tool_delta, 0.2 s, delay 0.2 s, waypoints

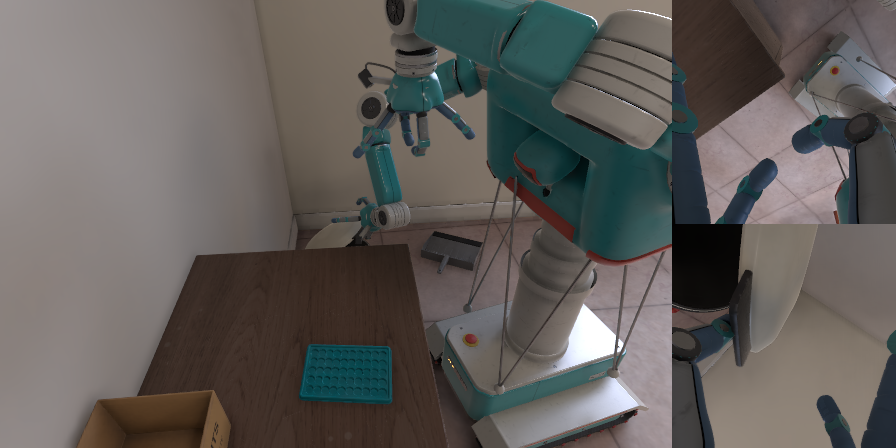R 14 783 1043, -41 55 72, -2 -80 60, 85, tips 0 -49 123, 96 0 108, 0 49 123, -96 0 108. L 100 319 602, 0 100 -1, -15 1 99, 20, tips 0 17 111, 92 0 112, 0 -16 111, -96 0 108. Camera 1278, -5 61 79, 100 8 0

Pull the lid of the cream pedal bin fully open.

R550570503500499501498t500502500i500500499m500500500r500500499 L547431556502500512501i504500496m500500500r500500500
